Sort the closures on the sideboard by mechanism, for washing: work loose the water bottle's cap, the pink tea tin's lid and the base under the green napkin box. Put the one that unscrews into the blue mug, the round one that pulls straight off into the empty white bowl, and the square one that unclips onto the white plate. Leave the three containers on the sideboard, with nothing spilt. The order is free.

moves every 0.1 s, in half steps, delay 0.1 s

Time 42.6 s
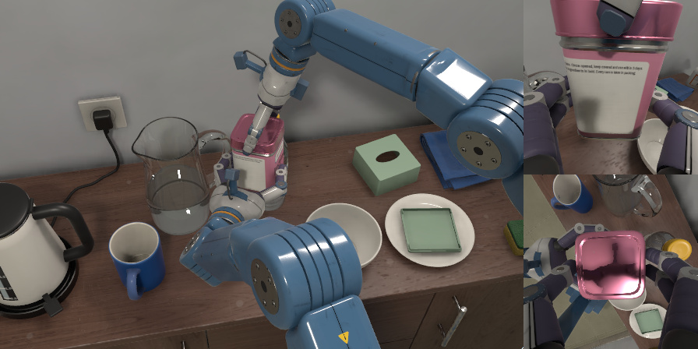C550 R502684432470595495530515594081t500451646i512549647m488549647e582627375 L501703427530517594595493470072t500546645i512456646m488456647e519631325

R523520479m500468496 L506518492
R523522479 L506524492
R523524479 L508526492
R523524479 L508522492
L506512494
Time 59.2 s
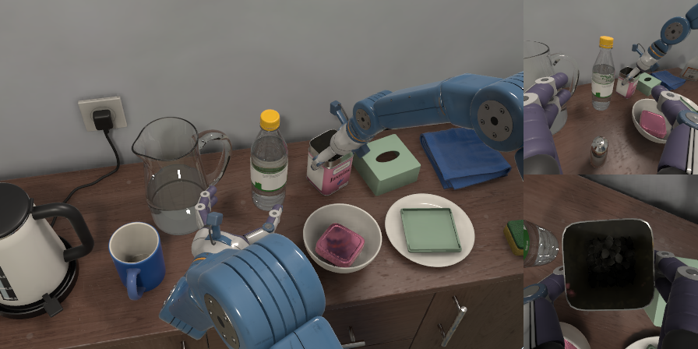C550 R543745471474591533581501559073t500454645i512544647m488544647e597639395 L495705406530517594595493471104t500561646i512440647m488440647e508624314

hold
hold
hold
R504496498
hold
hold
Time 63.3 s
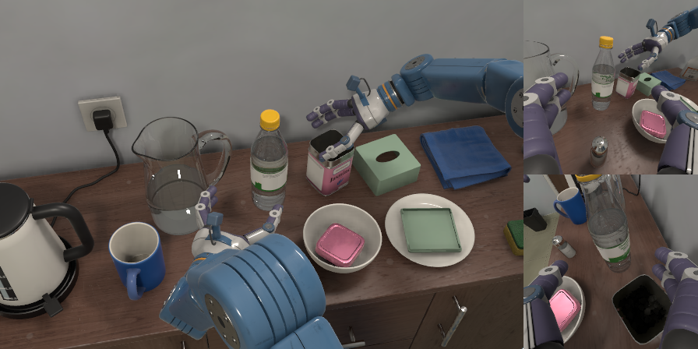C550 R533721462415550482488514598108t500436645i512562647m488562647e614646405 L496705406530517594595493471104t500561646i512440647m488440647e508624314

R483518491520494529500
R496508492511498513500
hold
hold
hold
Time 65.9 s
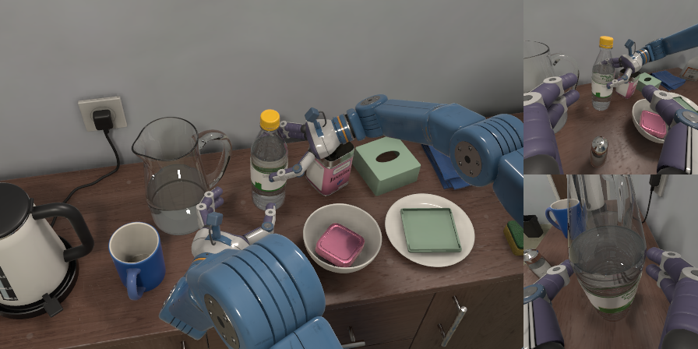C550 R508732458409536482481501598087t500448646i512551647m488553647e598668403 L495705406530517594595493471079t500548646i512452647m488453647e508624314

Rt500502500i500495500m500495500 Lt500502500i500504500m500504500
Rt500503500i500495500m500495500 Lt500500499i500502500m500502500
Rt500503500i500495500m500495500 Lt500498500i500503500m500504500
Rt500504500i500495500m500495500 Lt500489500i500508500m500509500
Ri500495500m500495500 Lt500497500i500502500m500502500
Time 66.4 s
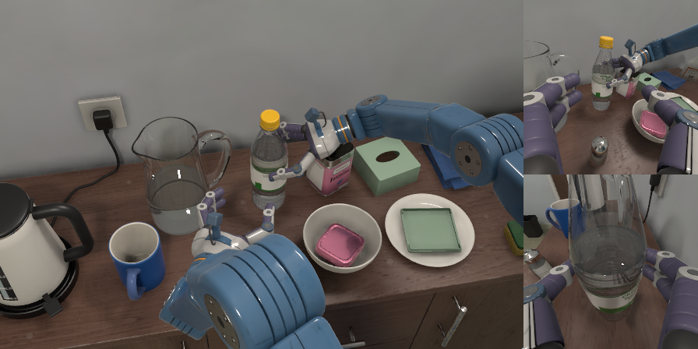C550 R508732458409536482481501598077t500450646i512544647m488546647e598667403 L495705406530517594595493471074t500547645i512455647m488456646e508624314

Rt500504500i500499500m500495500 Lt500501500i500499500m500497500
Rt500499500m500499500
Rt500506500i500495500m500496500
Rt500513499i500489499m500490499
Rt500519498i500485498m500486498
L502496496502502502500
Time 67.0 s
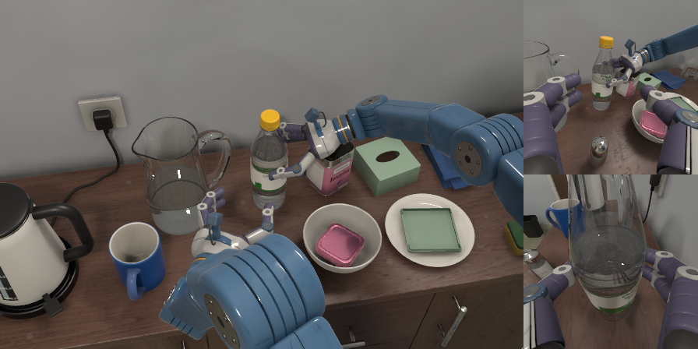C550 R508732458409536482481501598072t500454646i512543647m488543647e598667403 L495705406530517594595493471073t500546646i512456647m488455646e508624314

R517512473t500519498i500483498m500484498 L502490494505506510500
R517502473 L501482490509514520500
R515486473496500496500 L499466484518528537500
R510466469498498496500 L497452478525540553500
R506456460498494496500 L493440472532548566500
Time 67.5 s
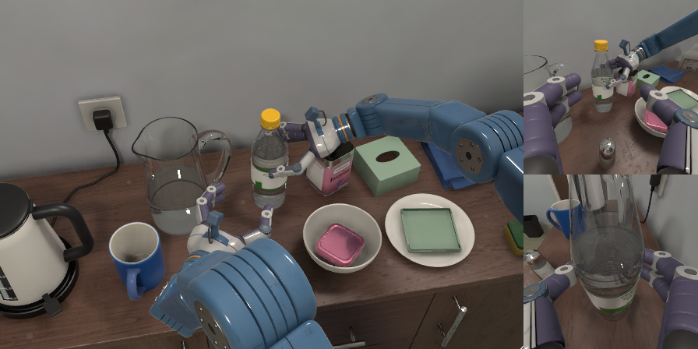C550 R508730458409537482481501598067t500456645i512540646m488540646e598665403 L495701405537516591592509461074t500546646i512456647m488455646e505624312

R499448452498490496500 L492434470536552572500
R495448442500486494500 L492434470540556576500
R492454434502484492500 L493438472540556574500
R490460428502484492500 L491442474538554574500
R488458429500484494500 L491440476538554574500
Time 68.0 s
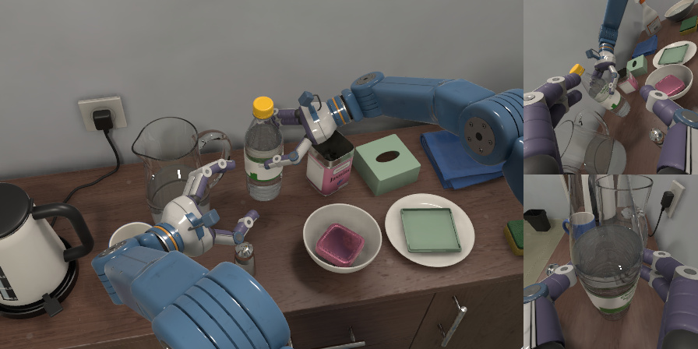C550 R505715450412540476472497596066t500456645i512539646m488539646e597651400 L493686399565522573541571442074t500546646i512455647m488455646e499621303

R486460427500486494500 L491442476538556572500
R486462427502486494500 L493444476536558570500
R484466425504486494500 L493448478534558568500
R482468427504486496500 L491452482532556568500
R480470425502486496500 L493458482530558567500
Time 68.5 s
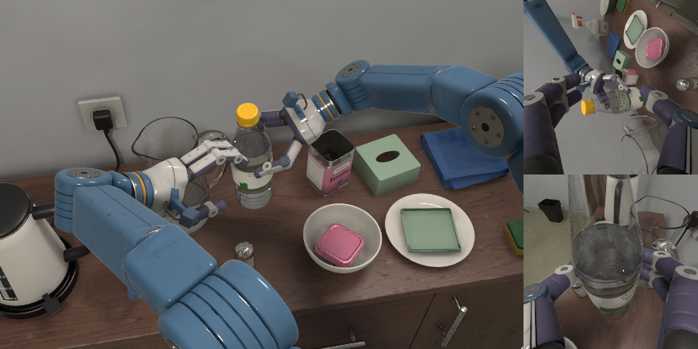C550 R499704435417546467460495592066t500456645i512539646m488539646e593638392 L490673394573548548462587470074t500546646i512455647m488455646e502619303

R480474423502486496500 L497462480528560565500
R480480421504486496500 L499470480523560563500
R480484421504488498500 L499476480517560561500
R480488423504488498500 L501484482513558559500
R480494423502490498500 L501490484509558560500
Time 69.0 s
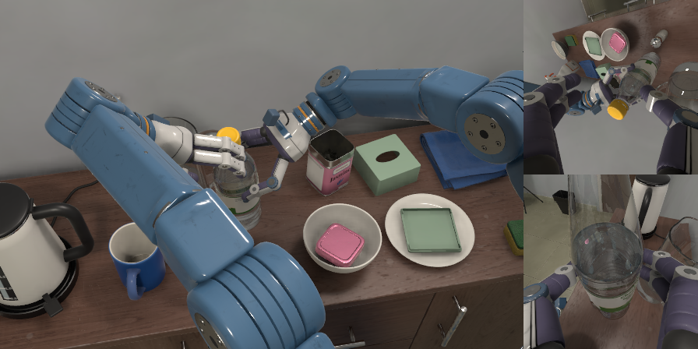C550 R492700417424550459450494586066t500456645i512539646m488539646e587630382 L485663391554579528416550522074t500546646i512455647m488455646e508617307

R482502431502490498500 L501494486505554556500
R485502441502492500500 L501496488503550552500
R492502456 L501502490500540544500
R498498470500498500500 L503506490498528532500
R503496484500498500500 L507508488499514516500
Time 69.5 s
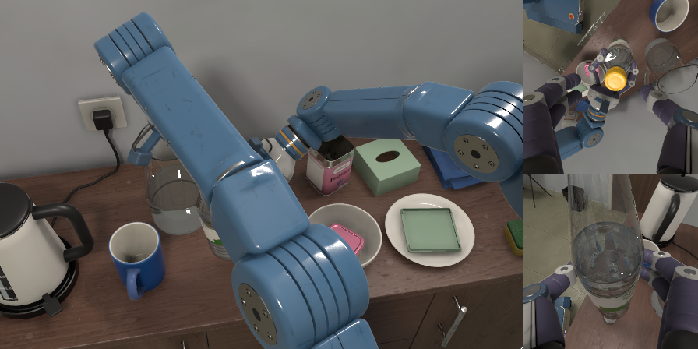C550 R487701402427552455444493582066t500456645i512539646m488539646e580627373 L481658392519597517423504563074t500546646i512455647m488455646e518614311

L509510485498506506500
R504494494
hold
hold
hold
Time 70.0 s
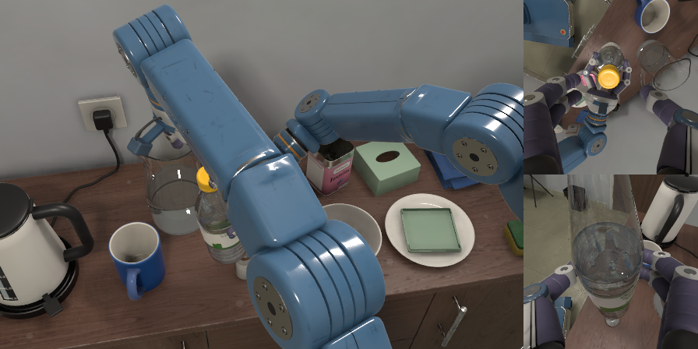C550 R486701400428552455443493582066t500456645i512539646m488539646e580627372 L480658392511598516427497569074t500546646i512455647m488455646e521613311

hold
hold
hold
R508492492 L511514481
hold
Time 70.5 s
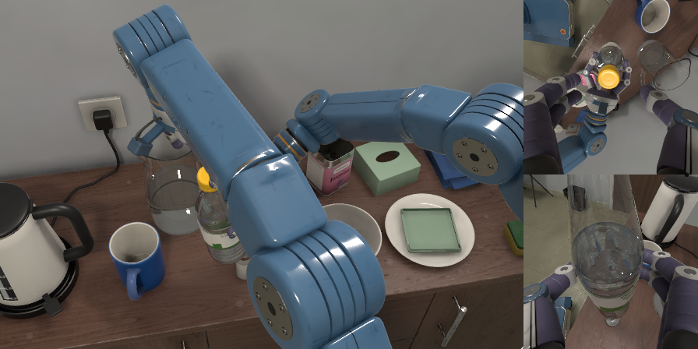C550 R486701400428552455443493582066t500456645i512539646m488539646e580627372 L480658392511598516427497569074t500546646i512455647m488455646e521613311

hold
hold
R504494494
L511514485t500488500i500511500m500512500
L513518487498500500500t500496500i500503500m500504500
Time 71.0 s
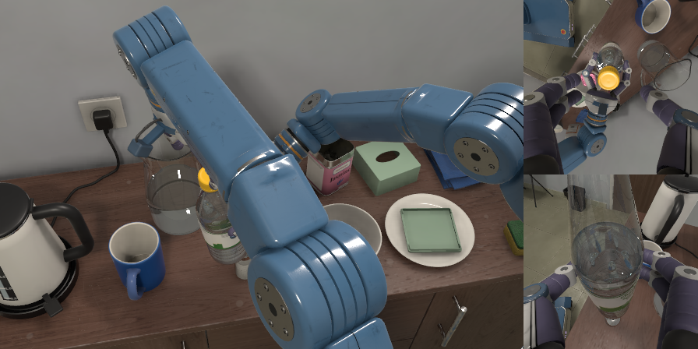C550 R487701400428552455443493582066t500456645i512539646m488539646e580627372 L481658392511598516427497569074t500546646i512455647m488455646e521613311

L518524491498500502500t500497500i500503500m500504500
L520532495498498504500t500495500i500505500m500505500
L522536497498498504500t500495500i500505500m500505500
L520536499498498504500t500495500i500505500m500505500
L516532497t500495499i500505499m500504500
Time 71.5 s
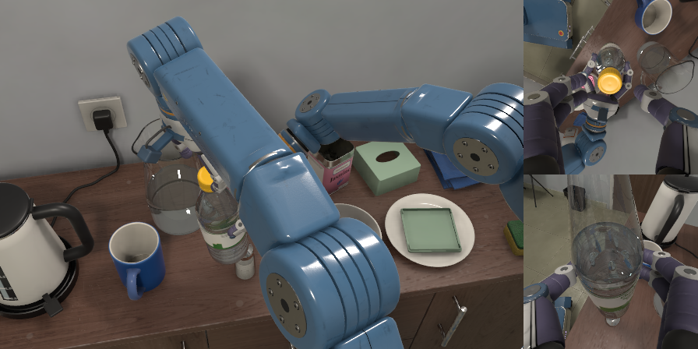C550 R487701400428552455443493582066t500456645i512539646m488539646e580627372 L482663393508598516427495568056t500537646i512464647m488464647e524612311

L512528497500500502500t500488497i500510498m500510498
L510518495t500499500i500501500m500501500
L508510494t500503501
L508504494
hold
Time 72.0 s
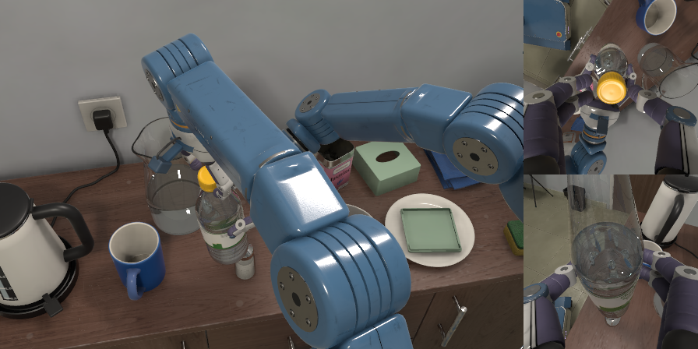C550 R487701400428552455443493582066t500456645i512539646m488539646e580627372 L484670394507599515426495567046t500532645i512469646m488469646e526612312

hold
Lm500499500
hold
hold
hold
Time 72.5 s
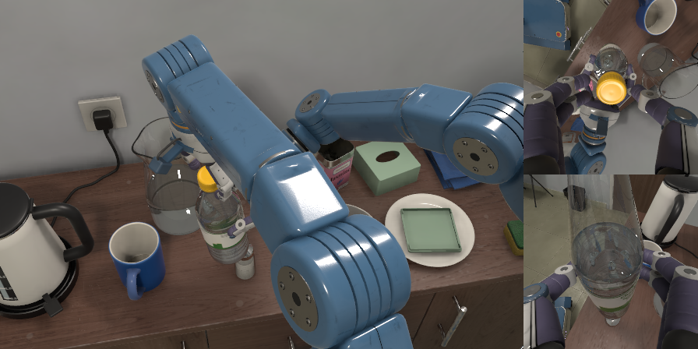C550 R487701400428552455443493582066t500456645i512539646m488539646e580627372 L484670394507599515426495567050t500534646i512467647m488467647e526612312

hold
hold
Lt500495500i500505500m500505500
hold
L508496492t500494500i500505500m500505500
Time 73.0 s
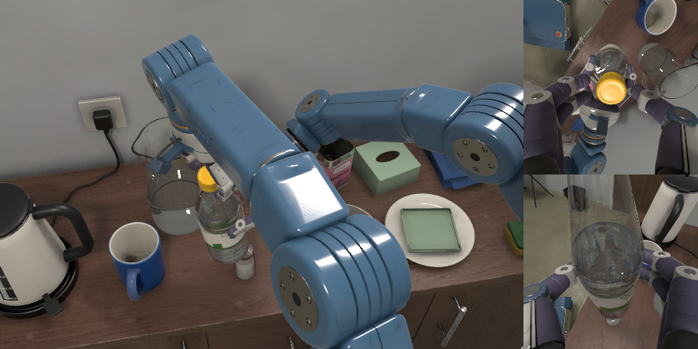C550 R487701400428552455443493582066t500456645i512539646m488539646e580627372 L484670394507599515426495567049t500533646i512468647m488468647e526612312

Lt500494500i500505500m500505500
Lt500494500i500505500m500505500
Lt500499500i500505500m500505500
Li500505500m500505500
Li500505500m500501500
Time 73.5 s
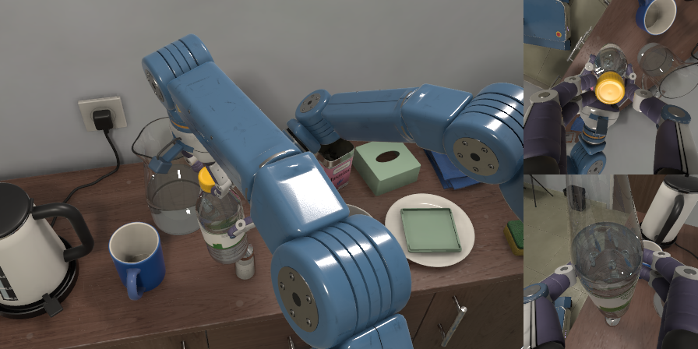C550 R487701400428552455443493582066t500456645i512539646m488539646e580627372 L484670394507599515426495567034t500527646i512476647m488475647e526612312

Li500506500m500499500
Lt500491497i500505498m500505498
Lt500478492i500513495m500515495
Lt500476491i500515494m500517495
L506498494500498500500t500476491i500517494m500517495
